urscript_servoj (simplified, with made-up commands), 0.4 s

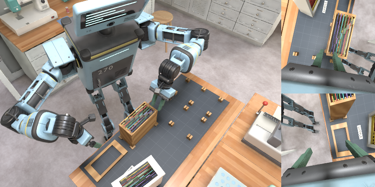R joints 86 60 -47 107 -76 105 -57, 429 -299 174, -10 32 -94, 97 26 -1, 110. L joints 120 31 -88 105 -79 74 -1, 467 41 196, 10 -34 -94, -97 -24 -1, 31. Torso joints 463. Base. Camera 897 -333 1004, -52 34 -78, 55 83 0
right: servoj([1.4978, 1.0557, -0.8277, 1.8739, -1.3339, 1.8285, -0.9966])
right: rq_move(0)
left: servoj([2.0944, 0.5477, -1.5332, 1.8408, -1.3846, 1.2949, -0.0224])
left: rq_move(184)
set_torso([0.463])
set_base([0.000, 0.000, 0.0000])

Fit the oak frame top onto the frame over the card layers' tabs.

right: servoj([1.4659, 0.9359, -0.9329, 1.6699, -1.4774, 1.7286, -1.1401])
left: servoj([2.1082, 0.7142, -1.5092, 1.7546, -1.3023, 1.3777, -0.2687])
left: rq_move(144)
set_base([0.000, 0.000, -0.0001])
